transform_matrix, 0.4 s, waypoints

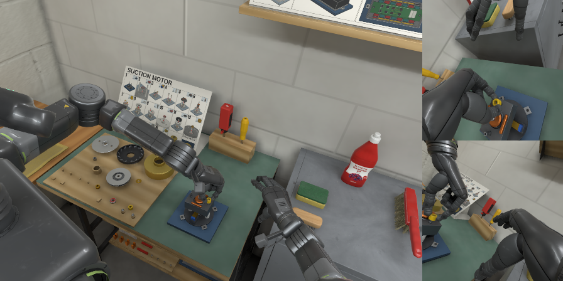R 558 -184 152, 33 56 -76, 49 59 64, 96, tips 15 -12 123, 21 106 124, 4 106 125, -13 107 122, -28 104 102. L 488 -50 117, -5 1 -100, -88 46 5, 4, tips 16 -32 124, 16 -58 126, 6 -44 66, -10 -42 59, -22 -41 53. Base. Camera -17 -388 868, 63 44 -64, 62 -79 7
right matrix: -0.805 0.492 0.332 0.558 0.588 0.586 0.557 -0.184 0.079 0.644 -0.761 0.152; gripper: 0.096; thumb: 0.015 -0.012 0.123; index: 0.021 0.106 0.124; middle: 0.004 0.106 0.125; ring: -0.013 0.107 0.122; little: -0.028 0.104 0.102
left matrix: -0.463 -0.885 -0.046 0.488 -0.886 0.463 0.015 -0.050 0.009 0.048 -0.999 0.117; gripper: 0.004; thumb: 0.016 -0.032 0.124; index: 0.016 -0.058 0.126; middle: 0.006 -0.044 0.066; ring: -0.010 -0.042 0.059; little: -0.022 -0.041 0.053
base: 0.000 0.000 0.000

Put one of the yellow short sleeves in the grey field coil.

right matrix: -0.803 0.494 0.334 0.558 0.590 0.584 0.557 -0.185 0.080 0.644 -0.761 0.152
left matrix: -0.463 -0.886 -0.032 0.489 -0.886 0.463 0.012 -0.050 0.004 0.034 -0.999 0.112; gripper: 0.000; thumb: 0.017 -0.036 0.123; index: 0.017 -0.053 0.124
base: -0.001 0.000 0.000
